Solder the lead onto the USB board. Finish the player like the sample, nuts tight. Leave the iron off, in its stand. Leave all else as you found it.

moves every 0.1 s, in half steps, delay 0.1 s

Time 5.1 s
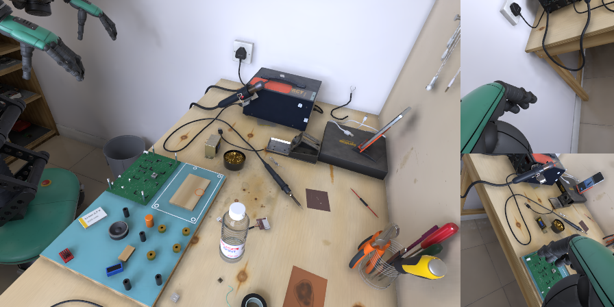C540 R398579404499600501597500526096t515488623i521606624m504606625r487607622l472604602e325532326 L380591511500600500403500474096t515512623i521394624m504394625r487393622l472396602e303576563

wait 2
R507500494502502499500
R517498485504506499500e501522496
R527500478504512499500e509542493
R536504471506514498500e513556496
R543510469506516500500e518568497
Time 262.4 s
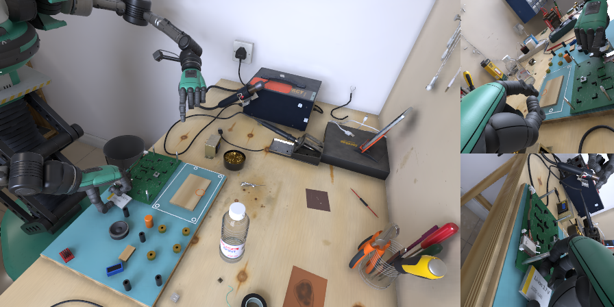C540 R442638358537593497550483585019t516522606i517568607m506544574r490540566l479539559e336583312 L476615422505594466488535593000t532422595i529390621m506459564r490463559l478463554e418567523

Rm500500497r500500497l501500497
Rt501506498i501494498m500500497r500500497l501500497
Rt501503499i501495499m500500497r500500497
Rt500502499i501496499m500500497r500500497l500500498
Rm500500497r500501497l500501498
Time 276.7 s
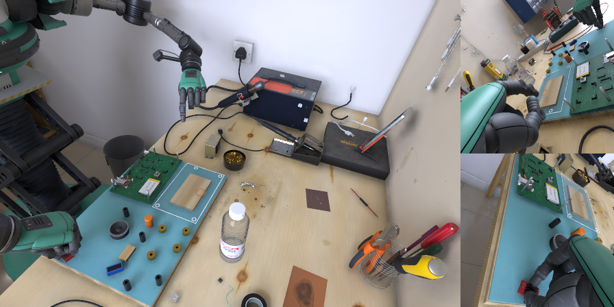C540 R426635320500600500566500575000t515536624i516557625m506544568r490540560l479541554e330582310 L476615422505594466488535593000t532422595i529390621m506459564r490463559l478463554e418567523

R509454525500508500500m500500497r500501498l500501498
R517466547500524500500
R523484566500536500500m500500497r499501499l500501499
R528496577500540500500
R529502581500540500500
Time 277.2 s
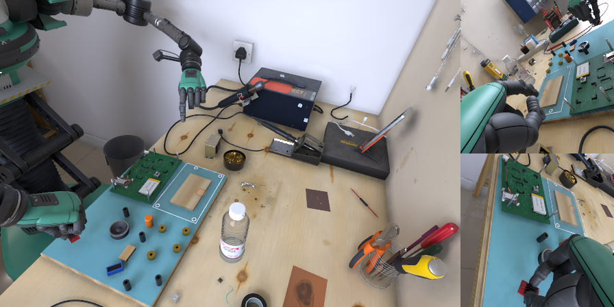C540 R429627331500600500578500562000t515536624i516557625m507544564r490541557l478542552e329581309 L476615422505594466488535593000t532422595i529390621m506459564r490463559l478463554e418567523

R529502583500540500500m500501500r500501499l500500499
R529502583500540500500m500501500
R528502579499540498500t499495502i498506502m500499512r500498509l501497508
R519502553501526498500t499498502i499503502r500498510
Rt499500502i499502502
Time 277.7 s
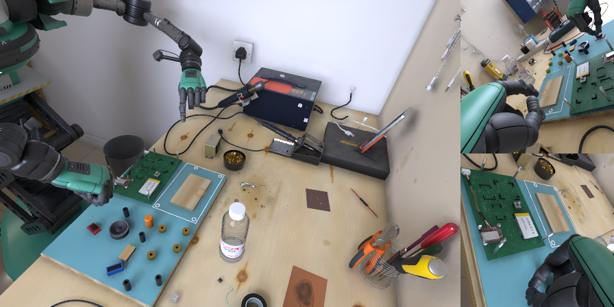C540 R436628351500600500595500532000t515539623i516555624m507543569r490540561l479539555e335586313 L476615422505594466488535593000t532422595i529390621m506459564r490463559l478463554e418567523

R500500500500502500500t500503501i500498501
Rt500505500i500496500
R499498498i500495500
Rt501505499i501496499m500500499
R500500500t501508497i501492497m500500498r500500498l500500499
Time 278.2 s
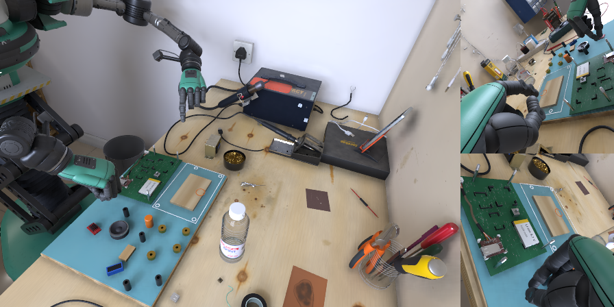C540 R437628352500600500595500531000t515541625i516554626m507543575r490540566l479539559e335586313 L476615422505594466488535593000t532422595i529390621m506459564r490463559l478463554e418567523

R496500493500490500500t501505498i501496498
R495500481500478500500t500495499i499505499m499500500r500500499
R494500471500468500500t500486500i499512500r500500501l500500501
R491500469500462500500t500485500i499513500m500500501r500500502
R491500467500460500500m500500501
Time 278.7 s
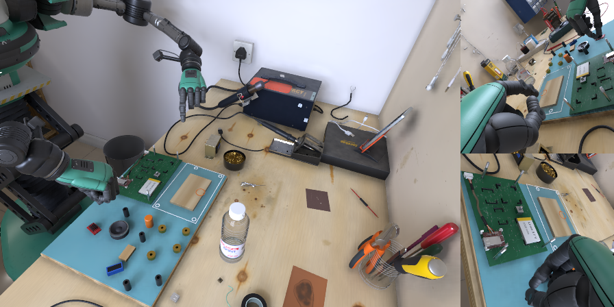C540 R436628348500600500589500546003t515534624i516560625m506544574r490540565l478539559e334584312 L476615422505594466488535593000t532422595i529390621m506459564r490463559l478463554e418567523

R493498467500462500500
R493500467501462502500
R493498467500462500500
R491498469500462500500
R492498471500464500500
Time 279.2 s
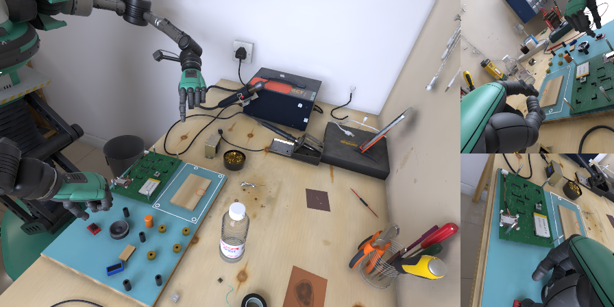C540 R434628339500600500569500573014t515527624i516567625m506544574r490540566l478539560e337582312 L476615422505594466488535593000t532422595i529390621m506459564r490463559l478463554e418567523

R495500481500476500500
R497500490500490500500
hold
hold
R502512499
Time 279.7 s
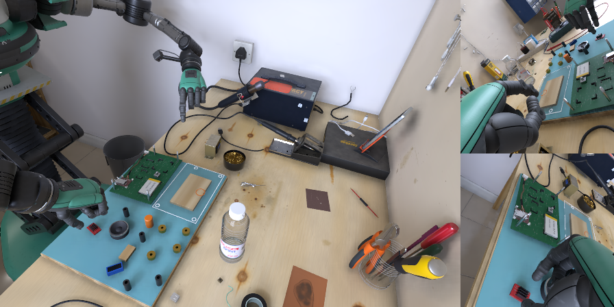C540 R433628336500600500558500582014t515526624i516567625m506544574r490540566l478539560e338582312 L476615422505594466488535593000t532422595i529390621m506459564r490463559l478463554e418567523

R502526499
R501534502
R501530502500502500500
R500518500
hold
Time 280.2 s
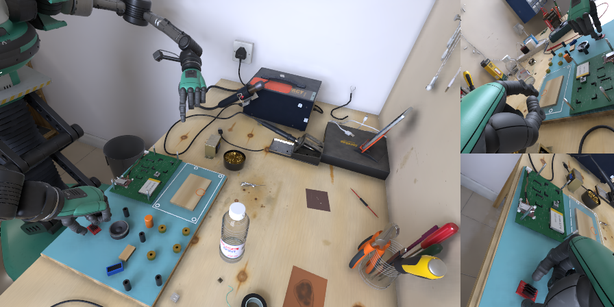C540 R433635336500600500559500581014t515526624i516567625m506544574r490540566l478539560e339585313 L476615422505594466488535593000t532422595i529390621m506459564r490463559l478463554e418567523

hold
Rt500502500i500498500
Rt500504500i500496500
Rt500504500
Rt500504500i500496500
Rt500503500i500496500
Rt500503500i500496500
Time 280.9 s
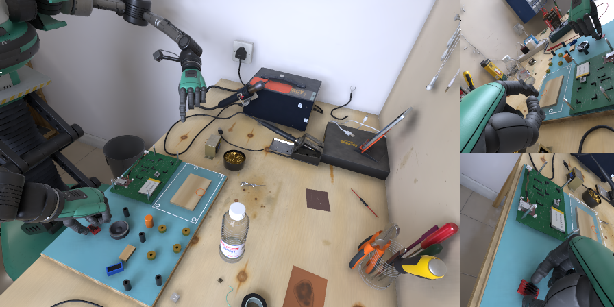C540 R433635336500600500559500581006t515532624i516562625m506543574r490540566l478539560e339584313 L476615422505594466488535593000t532422595i529390621m506459564r490463559l478463554e418567523

Rt500503500i500496500
Rt500504500i501495500
hold
Rt500502499i500497499
Rt501508497i501491496m500500498r500500498l501501498
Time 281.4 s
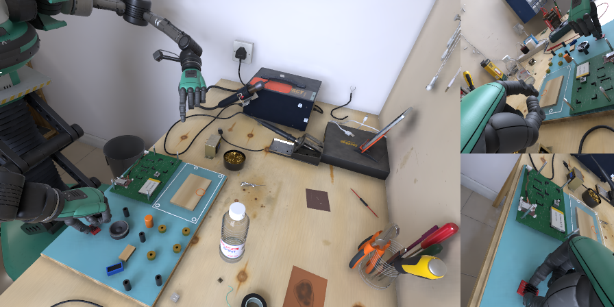C540 R433634336500600500559500581001t515534624i516558626m506543574r490540566l478539560e339584313 L476615422505594466488535593000t532422595i529390621m506459564r490463559l478463554e418567523

Rt501514495i502486494m500500497r500500497
Rt502517494i503485494m500500497r500500497l501500497
Rm500500497r500500497l501500497
Rm500500497r500500497
Rm500500497r500500497l500500498
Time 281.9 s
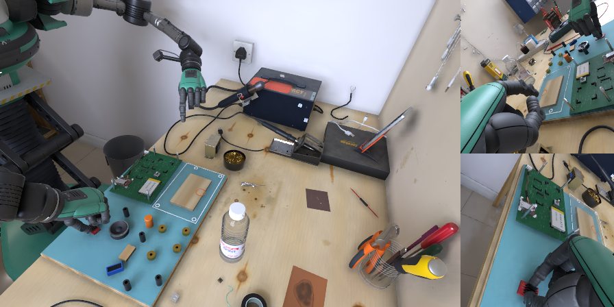C540 R433635336500600500559500581000t515535624i517556625m506544570r490540562l479540555e339584313 L476615422505594466488535593000t532422595i529390621m506459564r490463559l478463554e418567523

Rt502515495m500500497r500500497l500500498
R501496502
R502476506m500500497r500501497l500501498
R504458513500502500500
R507460525500516500500m500500497l500501498
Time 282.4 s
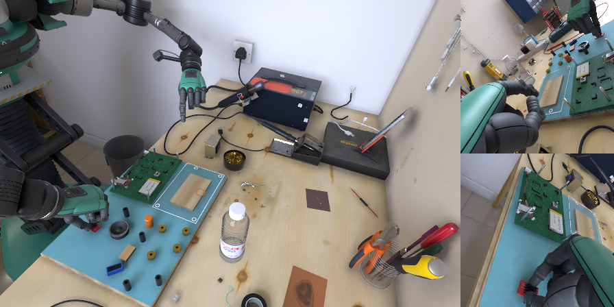C540 R434630337500600500559500581000t515535624i517556625m506544566r490541558l479540553e339583313 L476615422505594466488535593000t532422595i529390621m506459564r490463559l478463554e418567523

R513476538500530500500
R516490550500538500500m500501498r500501499l500501499e493498498
R517496555500540500500
R517500555500540500500
R518502557502540499500r499501499
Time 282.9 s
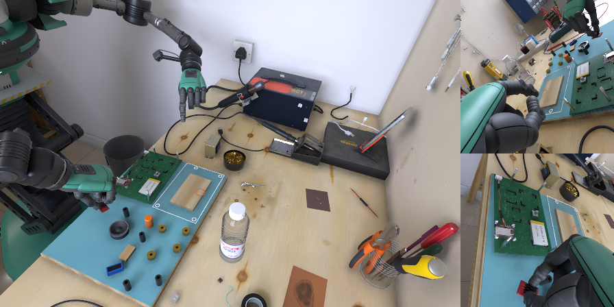C540 R437627349499600500581501559000t515536624i517556625m506545563r490542557l478541551e338584313 L476615422505594466488535593000t532422595i529390621m506459564r490463559l478463554e418567523

R518502557502542499500
R518502557500542500500
R520500557499540498500
R520500557499540498500
R517502555500540500500
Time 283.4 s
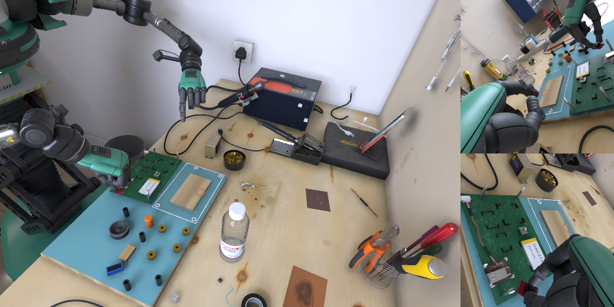C540 R442628364500600500596500527000t515536624i517556625m506545563r489542556l478542551e344589318 L476615422505594466488535593000t532422595i529390621m506459564r490463559l478463554e418567523

R517500555500542500500
R518500557500540500500
R518502557500540500500t503515495r500501500
R518502557498540501500
R518502557498540501500
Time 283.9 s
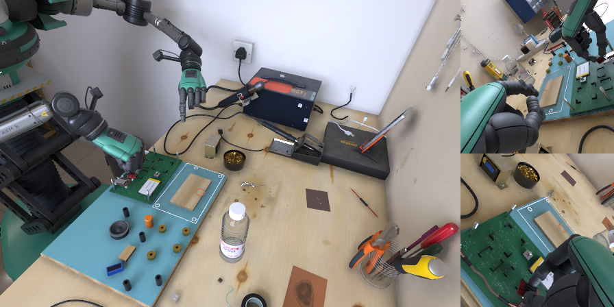C540 R447628378499600501600501492000t516535624i517556625m506545563r490543556l478542551e354595329 L476615422505594466488535593000t532422595i529390621m506459564r490463559l478463554e418567523

R520500557499540498500
R517502553499540498500
R515510546500532500500
R509518533500524500500
R505516517e514502519
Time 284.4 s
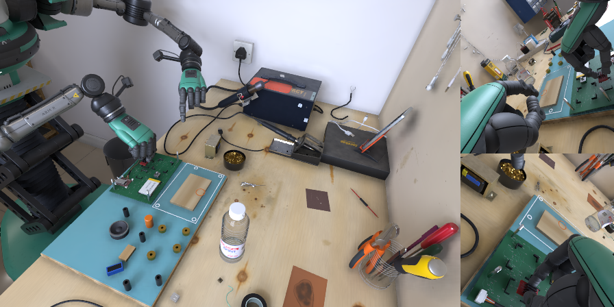C540 R451630390500600501593500463000t516535624i517556625m506545563r490543556l478542551e364599344 L476615422505594466488535593000t532422595i529390621m506459564r490463559l478463554e418567523

hold
R500498500498500501500
hold
R500498500500500500500
hold
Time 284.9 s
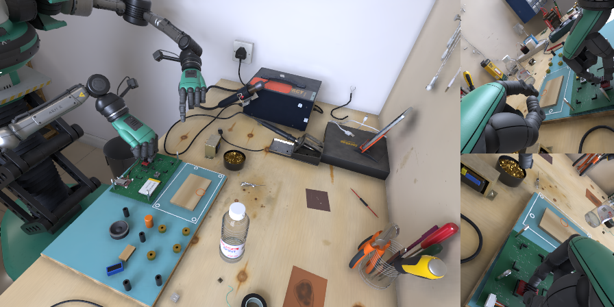C540 R451631391500600500592500461000t516535624i517556625m506545563r490543556l478542551e365599344 L476615422505594466488535593000t532422595i529390621m506459564r490463559l478463554e418567523

R499502498500494500500
R499504498500488500500
R500506500
R500506500
R500506500
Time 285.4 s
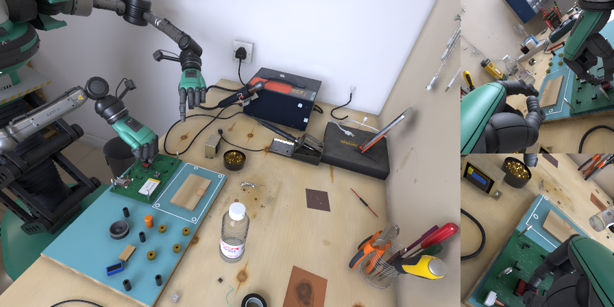C540 R451632391500600500594500466000t516535624i517556625m506545563r490543556l478542551e364599343 L476615422505594466488535593000t532422595i529390621m506459564r490463559l478463554e418567523

R500504500
R500504500
R500506500t503515495
hold
hold
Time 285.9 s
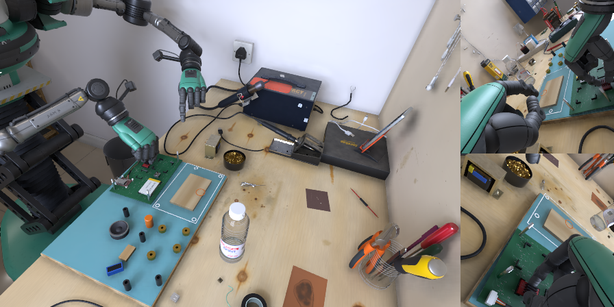C540 R451633391500600500594500466000t516535624i517556625m506545563r490543556l478542551e363599343 L476615422505594466488535593000t532422595i529390621m506459564r490463559l478463554e418567523

R500500500
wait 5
Rt502509497i501491497
Rt500502500i500498500
Rt500499500i500501500
Rt500499500i500501500
Rt500498500i500502500
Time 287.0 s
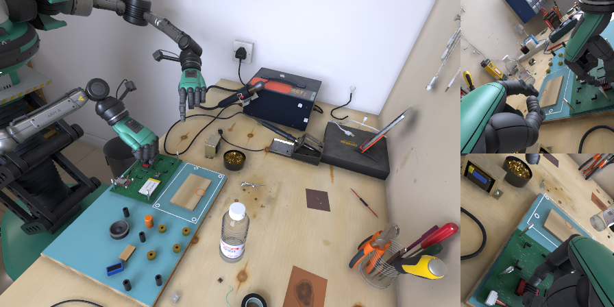C540 R451632391500600500594500466003t516534624i517558625m506545563r490543556l478542551e364599343 L476615422505594466488535593000t532422595i529390621m506459564r490463559l478463554e418567523

Rt500498500i500502500
Rt501497500i500503500
Rt500498500i499504500m500500502r500499502l500499501
Rt499498500m500501504r500500504l501497503
Ri499503500m500499507r500499503l501498505
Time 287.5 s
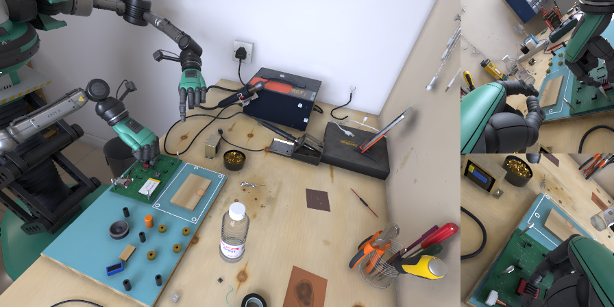C540 R451633391500600500594500466008t517531624i517562625m506545564r490542557l478541552e363599343 L476615422505594466488535593000t532422595i529390621m506459564r490463559l478463554e418567523

Ri499502500m500499504r501497504l501499503
Rt499499500i499501500m500498505r500498504l500500502
Rm500499504r500498504l500500502
Rr500500502
Rr500500502l501500502
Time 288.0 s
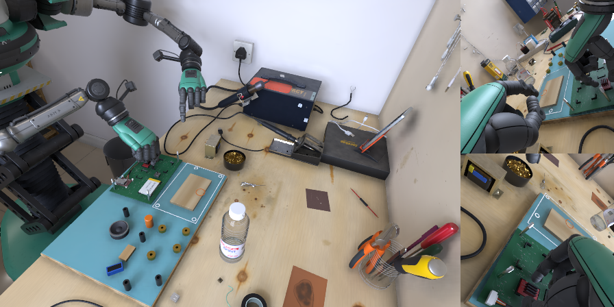C540 R451633391500600500594500466009t515530624i516565625m506543572r490540563l478539556e363599343 L476615422505594466488535593000t532422595i529390621m506459564r490463559l478463554e418567523

R498494501t500504500i500496500m500501502r500501502l501500503
R496480501i500495500
R496472501t500504500i500495500
R498480501t500503500i501495500
Rt500503500i501495500
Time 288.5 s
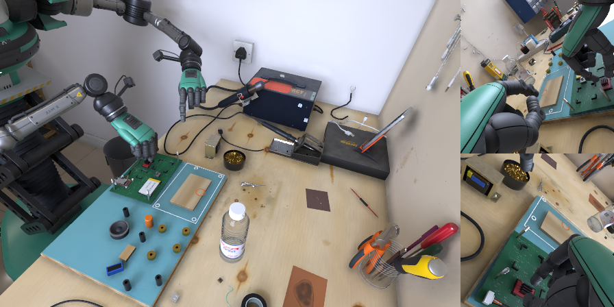C540 R450629391500600500594500466002t515534624i516559626m506544574r490540566l479539560e364598343 L476615422505594466488535593000t532422595i529390621m506459564r490463559l478463554e418567523

Rt500503500i501494500
Rt499503500i500494500
Rt499504500i500495499
Rt500504500
Rt500504500
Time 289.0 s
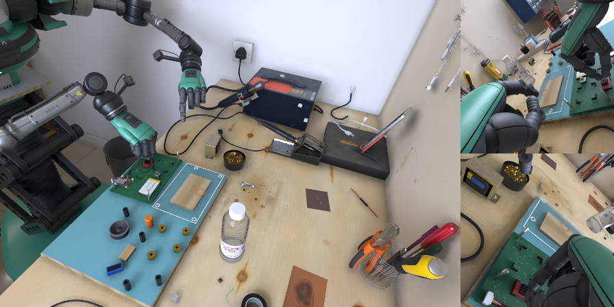C540 R450629391500600500594500466000t515538624i517551625m506544574r490540566l479539560e364598343 L476615422505594466488535593000t532422595i529390621m506459564r490463559l478463554e418567523

R500504500t500505500i500499500
R500508500t501503499i501497499
R498510501t501504498i501494498m500500497r500500498l500500498
R498510501t501504498r500500497l500500497
R500510500m500500497r500500497
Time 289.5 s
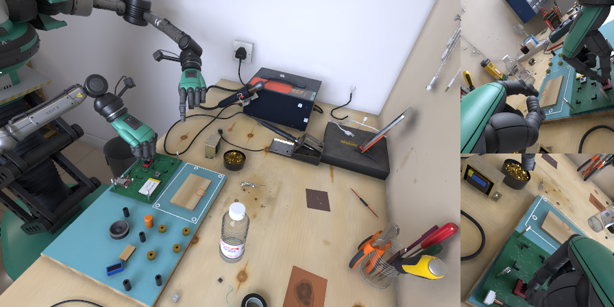C540 R451630391500600500594500466000t515540624i517552625m506544572r490540564l479539558e364599343 L476615422505594466488535593000t532422595i529390621m506459564r490463559l478463554e418567523

R498512501m500500497r500500497l500501498
R498514501t501508497i502491497r500501498
R498518501t501510497i502490497m500500498l500501499
R498520501t501511497i502489496m500500498r500501499l500500499
R498524501t501512496i501489495r500500499
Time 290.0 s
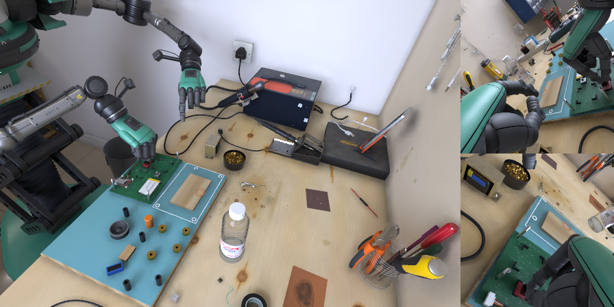C540 R451631391501600500594499466000t515540624i518550625m506544569r490541561l478540556e363599343 L475615422505594466488535593000t532422595i529390621m506459564r490463559l478463554e418567523

R498528501t501513495i501488495r500500498l501500498
Rt502514495i502487495m500500499
R496524499t503515494i503486494m500500498
R496518499t503516494i503485493r500501499l500501499
R496514499t503517494i503484493m500500498r499501498l500501499
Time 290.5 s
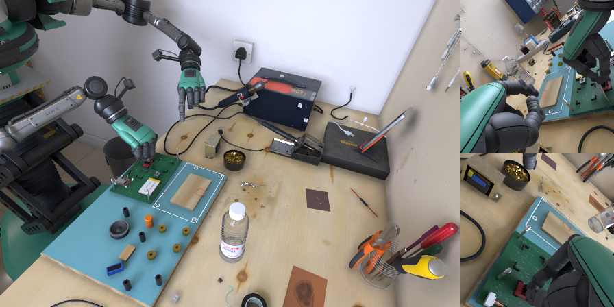C540 R451631391501600500594499466000t515541624i518550625m506544566r490541559l479540554e363599343 L475615422505594466488535593000t532422595i529390621m506459564r490463559l478463554e418567523

R496508501t502518493i502483492l500501499
R496504501t503519493i504481492m500501498l500500499
R496500501t503520492i503480491r500501499l500500499
R498494501t503520491i503479490r500501499
R498490501i504479490m500500499r500501499l500501499
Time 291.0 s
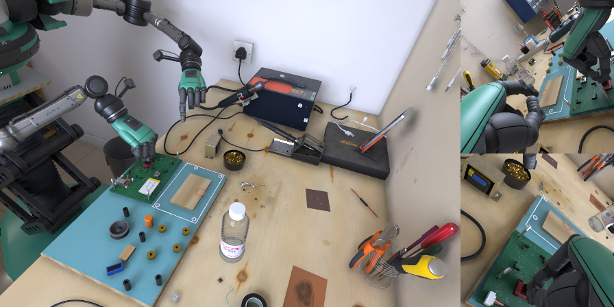C540 R451631391500600500594500466000t514542624i518550625m506545564r490543557l478541552e364599343 L476615422505594466488535593000t532422595i529390621m506459564r490463559l478463554e418567523

R498488501t504518493i503481492
R498490501t504520492i503480491r500500499
Rt504521491i504479490
Rt503508498i501495498m500500502r500499501l501499501
Rm500499504r500499503l501498503
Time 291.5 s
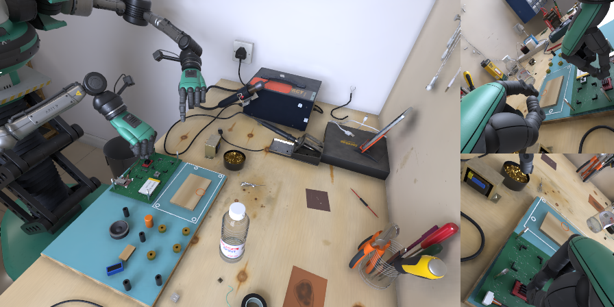C540 R450629391500600500594500466000t513541624i517549625m506545564r490543557l478542552e364599343 L476615422505594466488535593000t532422595i529390621m506459564r490463559l478463554e418567523

Rt504522492i504481492r500499502l501499502
R501490498t503518493i503484493m500499503r500500502
R500478494t502505497i501496497m500500504r500498503l501499503
R499468490t502494499i499509501m500500506r500497504l500499503
R499470490t502492500i499511501m500500506r500497504
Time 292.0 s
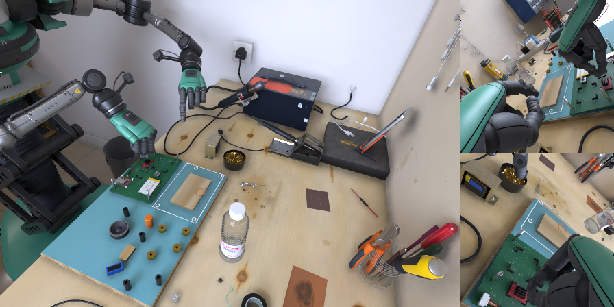C540 R450625390500600500594500466000t513540623i517552625m506544571r490540562l479540556e365598343 L476615422505594466488535593000t532422595i529390621m506459564r490463559l478463554e418567523

R500478494r500500502l500500502
R499490496r500500502
Rt500499500l500500502
Rr500501502
Rr500501501
Rt500498501i500504501m500500502
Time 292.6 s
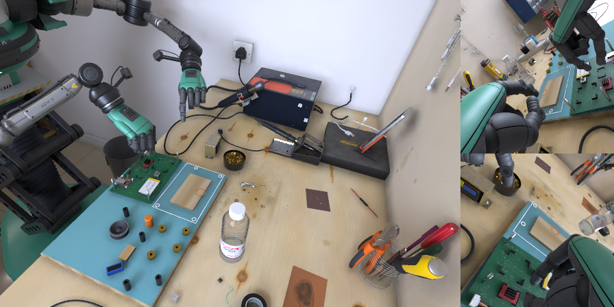C540 R450622389500600500594500466003t514533624i516560626m506544574r490540565l478539559e365597342 L476615422505594466488535593000t532422595i529390621m506459564r490463559l478463554e418567523

Rt500487503i500516502m499501515
Rt500471502i502530501m498519538l501500501
Rt501462498i505536498m498542545
Rt501468496i506529496m500553532
Ri506516497m502543512
